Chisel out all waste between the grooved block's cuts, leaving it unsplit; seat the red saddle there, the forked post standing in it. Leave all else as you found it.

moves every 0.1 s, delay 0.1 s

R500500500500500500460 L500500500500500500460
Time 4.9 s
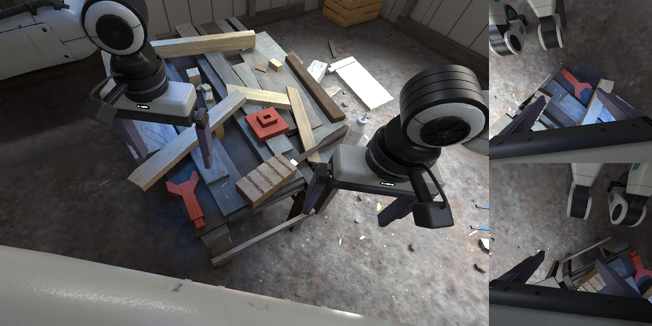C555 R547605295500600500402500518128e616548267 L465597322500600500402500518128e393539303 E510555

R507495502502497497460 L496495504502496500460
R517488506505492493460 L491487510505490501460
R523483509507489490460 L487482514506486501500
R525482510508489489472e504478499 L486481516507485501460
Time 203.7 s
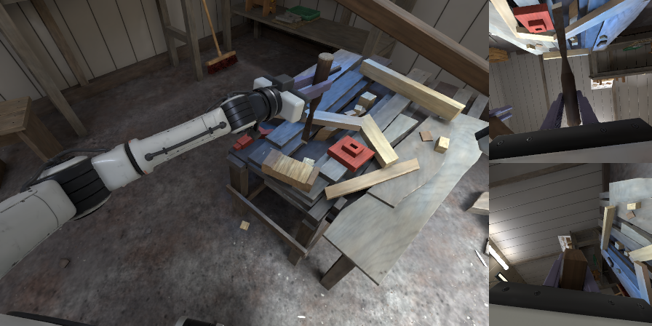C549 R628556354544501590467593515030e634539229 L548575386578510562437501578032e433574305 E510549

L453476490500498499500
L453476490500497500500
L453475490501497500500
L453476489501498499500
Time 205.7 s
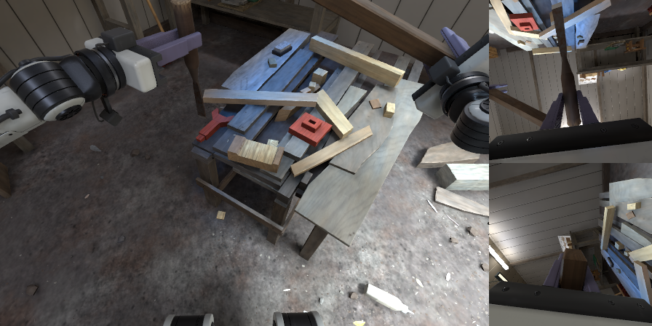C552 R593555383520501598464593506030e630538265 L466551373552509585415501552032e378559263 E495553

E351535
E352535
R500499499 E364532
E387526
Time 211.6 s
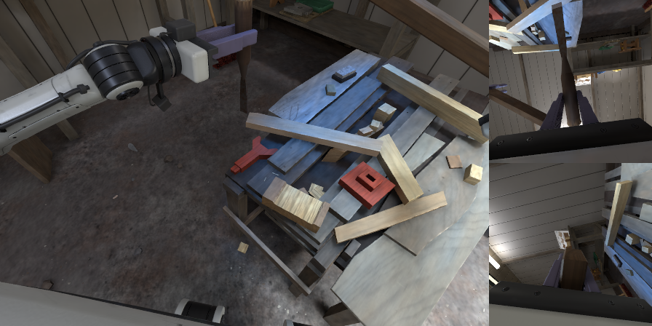C551 R628556354544501590467593515030e634538232 L503551377572509569431501572032e389560292 E510552

B500500450
L501499499 B500500445
R500499499 B500500440
B500500435
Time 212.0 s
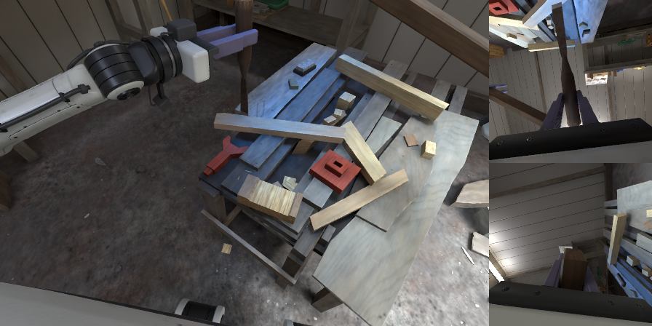C551 R628555354544501590467593515030e634538232 L503551377572509569431501572032e388560291 E510552

B500500430
R500499500500501503500 B499500427
R501499499 B499500424
B499500421
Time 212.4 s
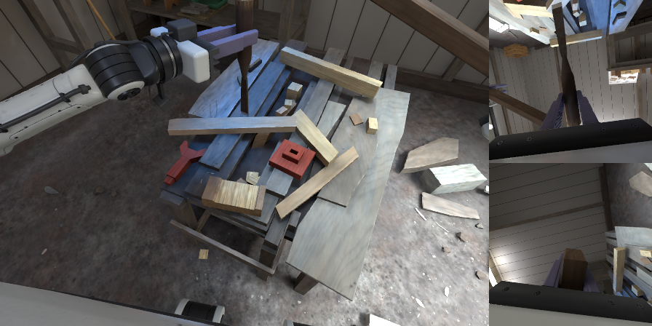C551 R628556354545502589467593515030e634538233 L503551377572509569431501572032e388560290 E510552

L500499500 B500500418
B499500417
B499500416
B499500416
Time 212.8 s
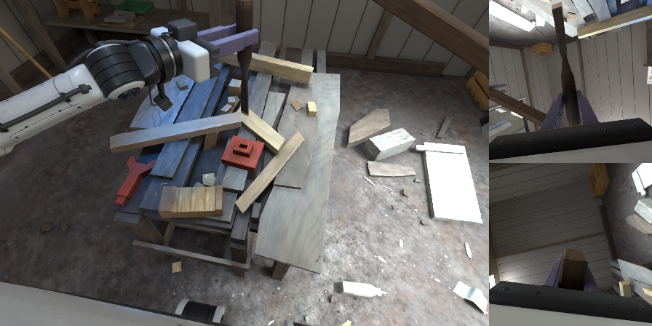C551 R628556354544502590467593515030e634538234 L503551377572509569431501572032e388560290 E510552

L500499499 B500500416
B500500417
B499500419
B499500421
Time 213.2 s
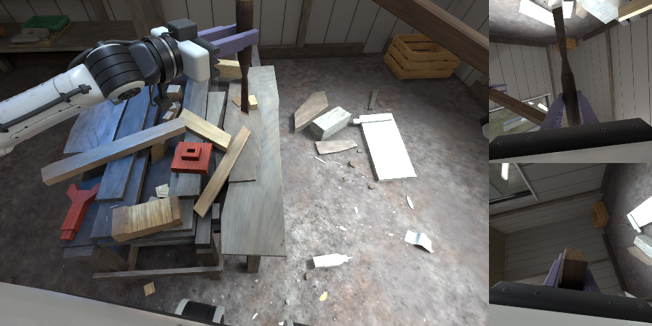C551 R628556354544502590467593515030e634538229 L503551377572509569431501572032e390560293 E510552

B499500423
B500500426
B500500430
B499500435
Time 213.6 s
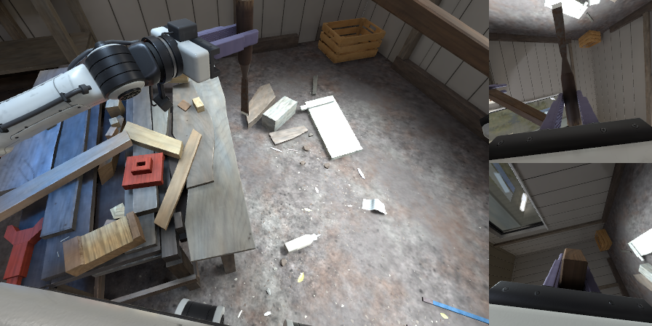C551 R628556354544502590467593515030e634538233 L503551377572509569431501572032e388560291 E510552

R499499500 B499500440
B499500444
L499499500 B500500449
R500499500 B500500456
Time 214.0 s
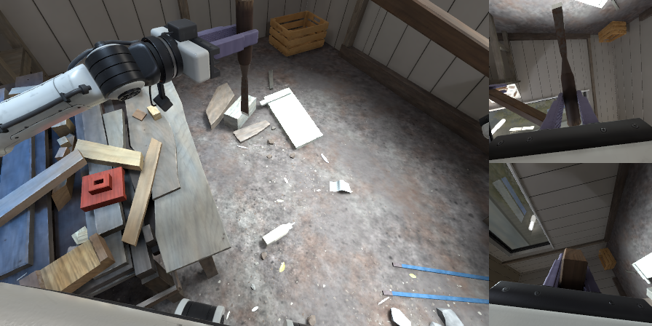C551 R628556354544502590467593515030e634538229 L503551377572509569431501572032e390560293 E510552

R499499501 B500500463
B500500469
L499499499 B500500475
R500499500 B500500482
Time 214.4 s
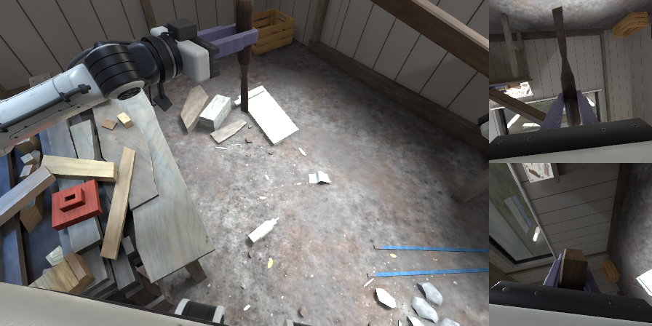C551 R628556354545502590467593515030e634538231 L503551377572509569431501572032e390560292 E510552

R499499501 L498499500 B499500489
hold
R500499500501500502500
R500499499
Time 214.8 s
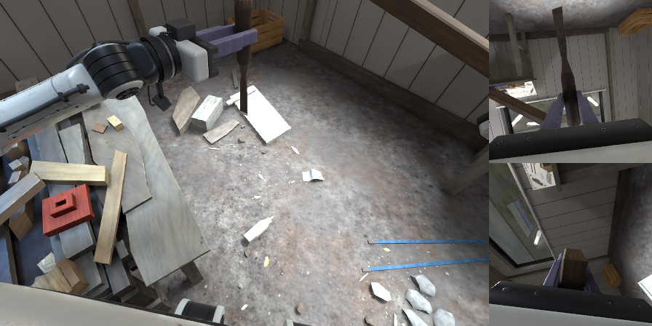C551 R628556355545502590467593515030e634538230 L502551377572509569431501572032e390559293 E510552

hold
hold
hold
L489510495494501504500
L477521491487502509500
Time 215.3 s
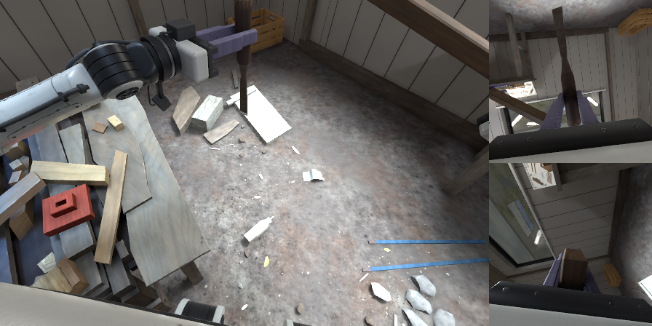C551 R628556354545501590467593515030e634538230 L502551377572509569431501572032e390559293 E510552

L471525490485503511500
L471525490485503510500
L471525490485503510500
L471525489484503511500
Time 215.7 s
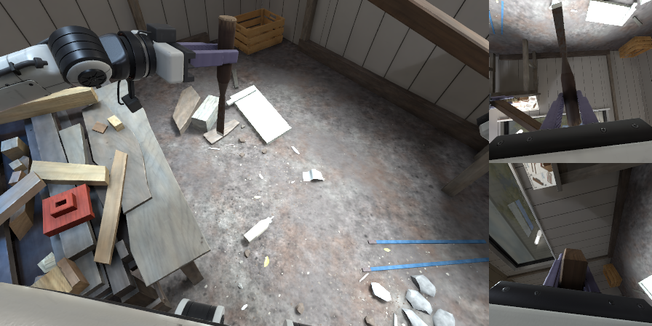C551 R628556354545501590467593515030e634538230 L491561373571533562433507574032e381545289 E510552

L472524488484503511500
L472524487485503510500
L471524488485502510500
R497501501500499502500 L471524488485502510500
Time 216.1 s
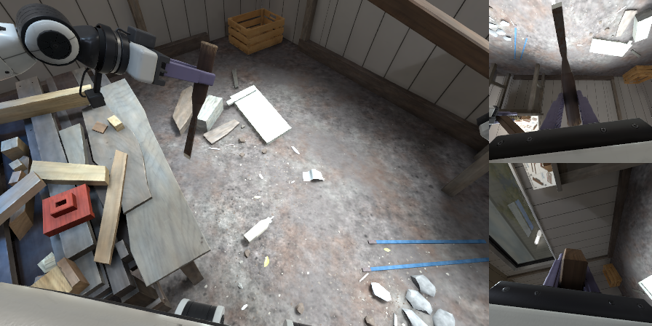C551 R628556354544501590467593515030e634538230 L479572368566557548435513574032e377539286 E510552

R483512506499495497500 L472523488484503510500
R468525511499491491500 L471523488484503511500
R461532513498490488500 L471523487485503511500
R460532513498490488500 L470523487485502511500
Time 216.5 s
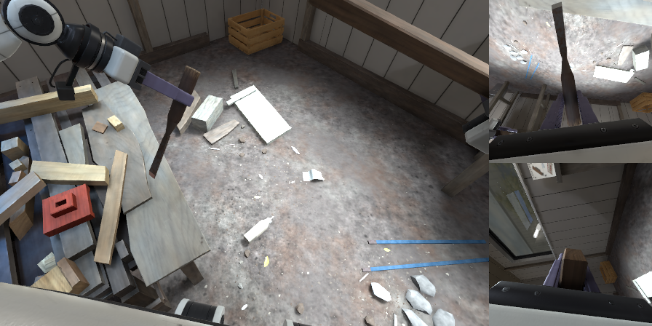C551 R621561357538499593474596511030e633540233 L466583363557576530435520573032e378538286 E510552

R460530513498489489500e491513522 L470522487485502510500
R460532512498489490500e491511521 L470522487485502510500
R461531512498489490500e490511521 L470522487485502511500
R461532513497489489500 L471523486485503511500
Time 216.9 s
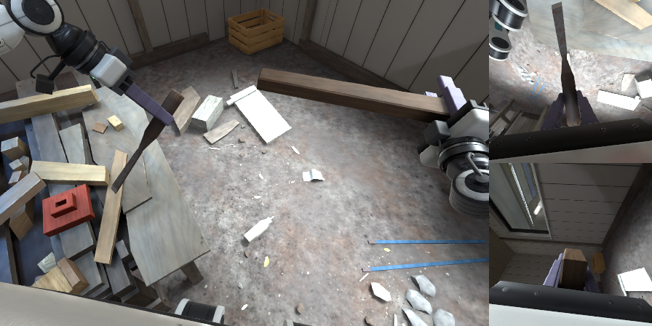C551 R603575363522495597495600506030e630546243 L453593357545589509434526571032e380538289 E510552

R461532513497489489500 L474528484485503511500
R460532512497490489500 L476534481485502511500
R460532511497490489500 L483540478486502510500e510508509
R463530511497490490500 L489545476488502509500e510509509
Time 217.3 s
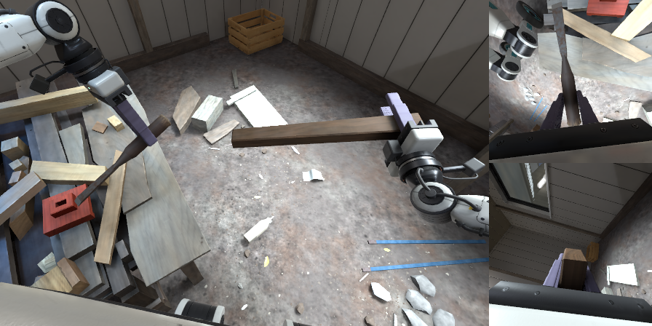C551 R586590369505496600516599503030e624553252 L441605351530594487432531567032e384540294 E510552

R478518507497493495500 L495547475490502508500
L499547475491502506500
R500498500 L501546476492501505500
L501543478492501505500
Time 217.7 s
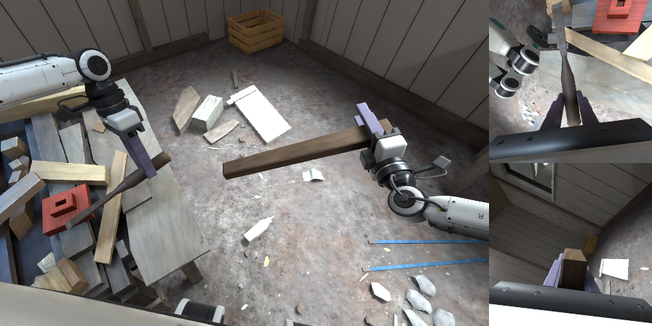C551 R576598372495499600528596503030e620556258 L439626340518594470431534564032e389545297 E510552

L501526486495501504500
L501508495
hold
R500499500498500502500
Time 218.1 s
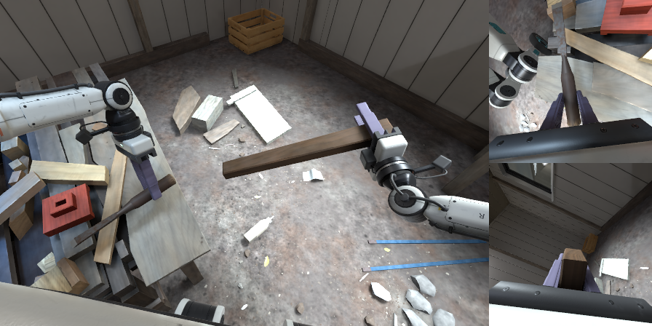C551 R576598372495499600527596503030e620556258 L439638334513592463429535562032e392551298 E510552

hold
hold
L502515494
L504529488499500501500
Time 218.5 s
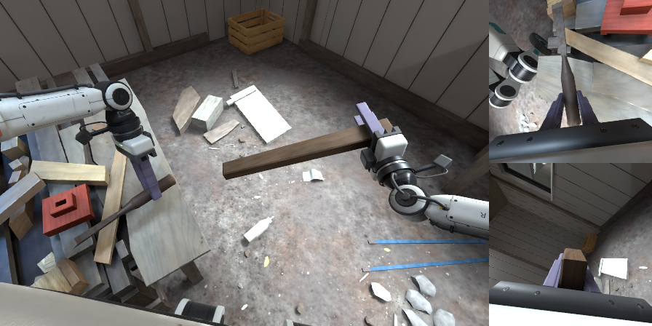C551 R576598372495500600528596502030e620556258 L439638334513592463429535562032e392551298 E510552

L504532486e506511501
L504526490
L503520492500501500500
L502513494
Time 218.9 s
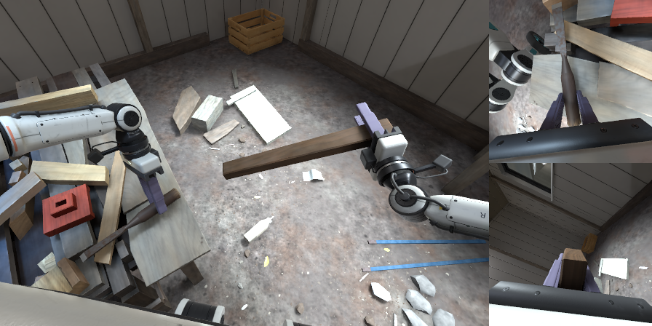C551 R576598372495500600528596502030e620556258 L441650329512592463429535561032e394556298 E510552

L501506497
hold
hold
L500504498499500500512
hold
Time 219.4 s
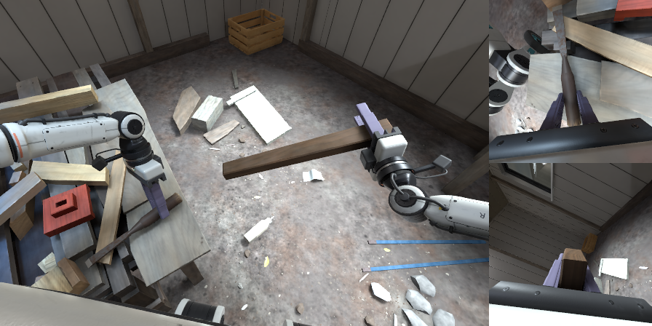C551 R576598372495500600528596502030e620556258 L441653328512592463430534562032e394557298 E510552

hold
hold
hold
hold
hold
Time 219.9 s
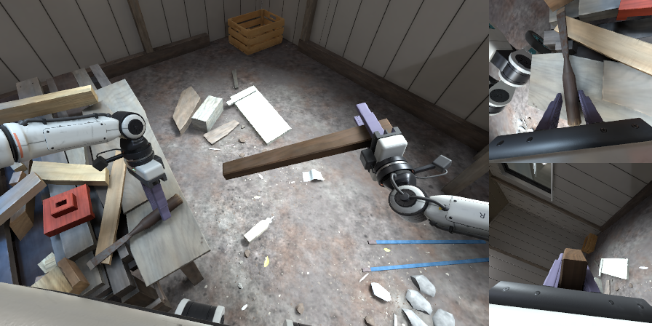C551 R576598372495500600527596502030e620556258 L442653327512592462430535562042e394557298 E510552

hold
L496498504
L494483510
L494467515
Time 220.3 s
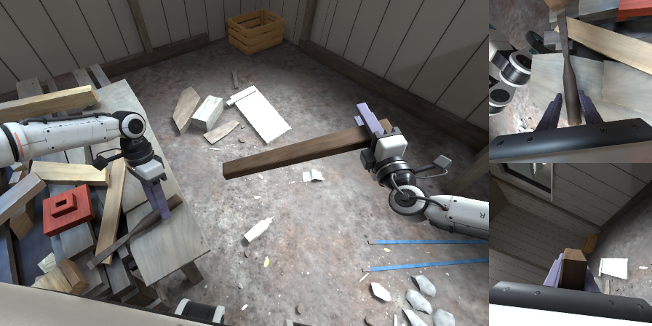C551 R576598372495500600527596502030e620556258 L441653328512592462430535562044e395557298 E510552

L495458517
L494455518
L493453519e500479506
L495451520500499500500e502478507
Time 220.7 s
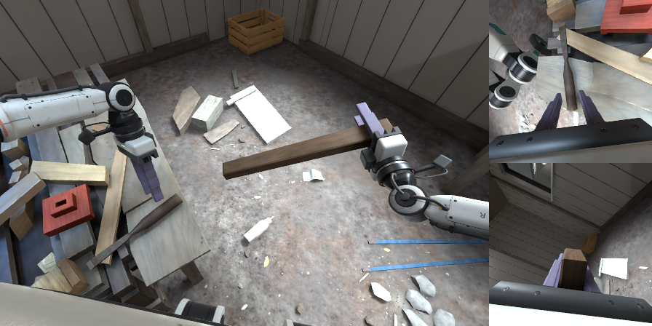C551 R576598372495500600528596502030e620556258 L439636335512592463430534562044e393551299 E510552

L497451520500497501500e504480507
R490499501e495500507 L503455517500493502531
R471500504e487504516 L511464513500487503500
R457500507e480508522 L517473508500484504500
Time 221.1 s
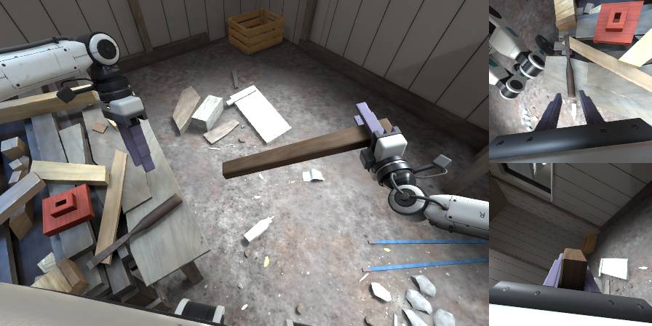C551 R576598372495500600528596502030e619556259 L438617342513592463427534560044e394541302 E510552

R454500507e477510522 L520480504500482504500
R455499507e476509521 L521484503501482504500
R454499507e475508520 L520485503501482504500
R465500505e480506515 L521486503500482504500
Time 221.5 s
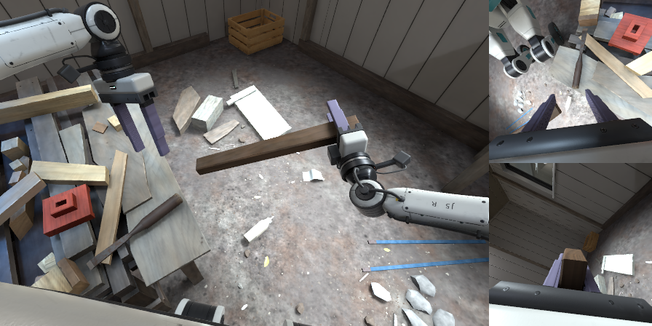C551 R556598376496499600528596502030e609560269 L446605346516593468411528537075e396538303 E510552

R483499502 L521485503500482504500
L520485503501482504500
L520485503501482504500
L520485503501482504500
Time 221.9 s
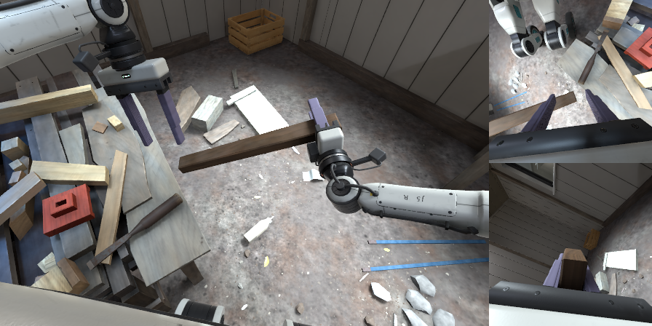C551 R547598377495500600527596502030e604562273 L454600347518595473404522515075e397535305 E510552

L520486503501482504500
L520486503501482504500
L520486503500482504500
L519488503500482504500
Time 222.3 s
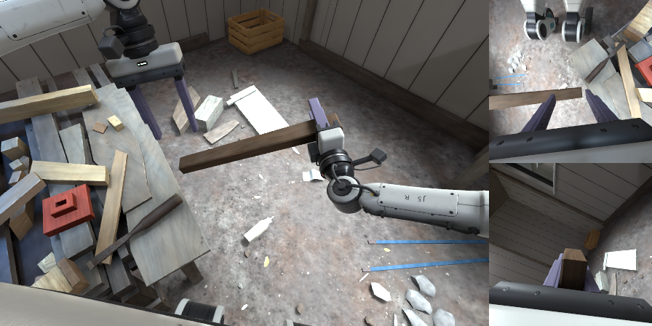C551 R547598377495500600528596502030e604562273 L463594348518596479402516488075e401532307 E510552

L519491503501482504500
L520494503501482504500
L520497503501482503500e511492505
L519499503501481504500
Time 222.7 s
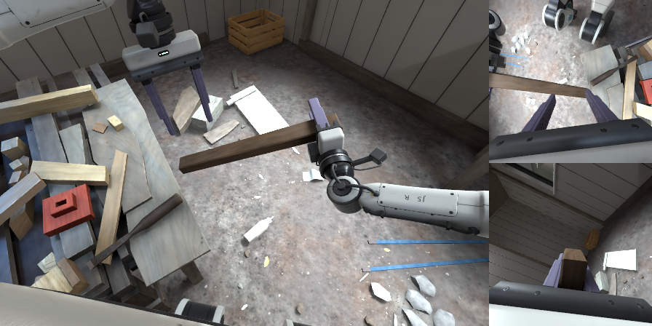C551 R547598377495500600528596502030e604562273 L471589349517597485408510462075e406529309 E510552

L519501502501482504500
L520501503501482504500
L519501503501482504500
L519501502501482504500
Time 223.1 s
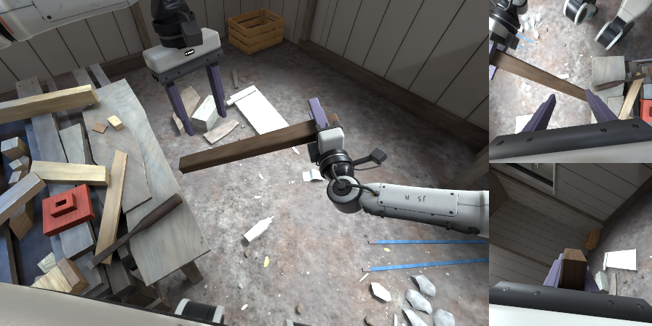C551 R547598377495500600528596502030e604561273 L481589351513599491423505436075e412526311 E510552

L519502502501482504500
L519502503501482504500
L519501503501482504500
L518501503501482504500
